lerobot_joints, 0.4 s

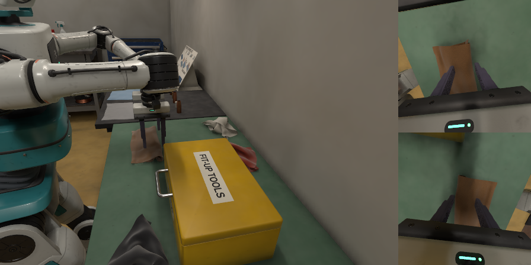R joints 92 8 -107 93 91 -73 6, 408 18 46, 0 0 -100, -98 21 0, 60. L joints 95 37 -111 106 -91 72 146, 434 159 46, 0 0 -100, 98 -21 0, 58. Torso joints 361. Base. Camera 215 -765 511, 40 79 -46, 90 -43 3
{"right_j1.pos": 92.0, "right_j2.pos": 8.3, "right_j3.pos": -106.9, "right_j4.pos": 93.0, "right_j5.pos": 91.3, "right_j6.pos": -73.2, "right_j7.pos": 6.0, "right_grip.pos": 47, "left_j1.pos": 94.9, "left_j2.pos": 37.4, "left_j3.pos": -111.1, "left_j4.pos": 105.7, "left_j5.pos": -91.2, "left_j6.pos": 71.6, "left_j7.pos": 145.6, "left_grip.pos": 45, "t1.pos": 360.6, "forward.pos": 0.0, "left.pos": 0.0, "turn_left.pos": 0.0}

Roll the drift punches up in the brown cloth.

{"right_j1.pos": 89.9, "right_j2.pos": 8.0, "right_j3.pos": -108.1, "right_j4.pos": 92.0, "right_j5.pos": 89.3, "right_j6.pos": -71.7, "right_j7.pos": 6.0, "right_grip.pos": 50, "left_j1.pos": 92.7, "left_j2.pos": 36.7, "left_j3.pos": -111.9, "left_j4.pos": 104.4, "left_j5.pos": -93.3, "left_j6.pos": 69.8, "left_j7.pos": 145.8, "left_grip.pos": 45, "t1.pos": 360.7, "forward.pos": 0.0, "left.pos": 0.0, "turn_left.pos": 0.0}
